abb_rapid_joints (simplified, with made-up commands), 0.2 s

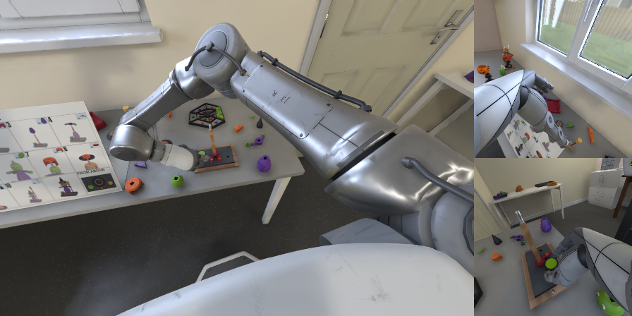R joints 101 5 -112 69 -76 106 49, 530 -16 60, 48 -47 -74, -74 -67 -5, 13, tips 15 30 134, 16 71 135, 7 48 68, -11 47 60. L joints 68 88 -22 107 -106 89 -77, 601 352 473, 54 -45 -71, -61 -79 5, 104, tips 9 10 133, 25 -112 135, 6 -113 135, -11 -113 131. Torso joints 621. Base. Camera 126 -20 552, 57 -19 -80, -31 -95 0
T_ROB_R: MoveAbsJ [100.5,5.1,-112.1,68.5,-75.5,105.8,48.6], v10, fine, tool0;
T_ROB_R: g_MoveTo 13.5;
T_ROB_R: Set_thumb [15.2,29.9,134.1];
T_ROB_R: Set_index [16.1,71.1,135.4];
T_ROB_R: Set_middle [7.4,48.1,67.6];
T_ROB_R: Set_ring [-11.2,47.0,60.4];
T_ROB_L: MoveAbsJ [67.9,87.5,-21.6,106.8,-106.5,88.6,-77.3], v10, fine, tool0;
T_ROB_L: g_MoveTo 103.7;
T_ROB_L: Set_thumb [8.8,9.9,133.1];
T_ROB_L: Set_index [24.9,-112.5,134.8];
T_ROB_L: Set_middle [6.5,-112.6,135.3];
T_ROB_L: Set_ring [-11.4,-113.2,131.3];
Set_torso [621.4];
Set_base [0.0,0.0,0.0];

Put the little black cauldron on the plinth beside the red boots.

T_ROB_R: MoveAbsJ [100.4,5.2,-112.1,68.6,-75.5,105.8,48.4], v10, fine, tool0;
T_ROB_R: g_MoveTo 0.5;
T_ROB_R: Set_thumb [15.2,49.9,128.1];
T_ROB_R: Set_index [19.3,51.1,129.3];
T_ROB_R: Set_middle [7.4,48.1,68.0];
T_ROB_R: Set_ring [-11.2,46.4,60.3];
Set_base [0.0,0.1,0.0];
